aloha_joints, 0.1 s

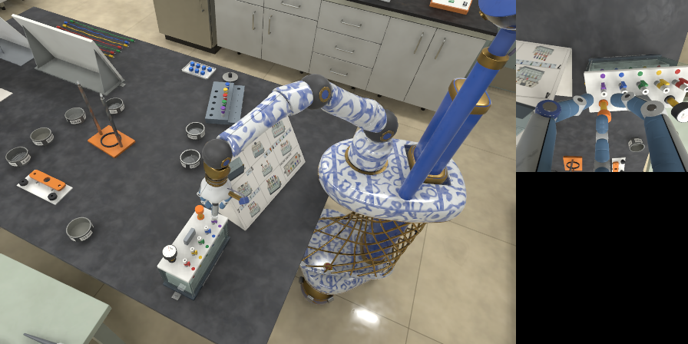R joints -18 50 32 59 -28 74 10, 572 326 1038, 8 0 -100, 80 60 6, 28, tips 0 -22 146, 19 11 147, -19 11 146. Torso joints 575. Base. Camera 426 884 1924, 3 -63 -78, -100 -9 4
[-0.316, 0.866, 0.563, 1.036, -0.495, 1.292, 0.182, 0.20, 0.000, -0.022, 0.146, 0.019, 0.011, 0.147, -0.019, 0.011, 0.146, 0.575, 0.000, 0.000, 0.000]

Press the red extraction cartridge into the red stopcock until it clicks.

[-0.321, 0.915, 0.569, 0.944, -0.466, 1.376, 0.151, 0.20, 0.000, -0.022, 0.146, 0.019, 0.011, 0.147, -0.019, 0.011, 0.146, 0.575, 0.000, 0.000, 0.000]
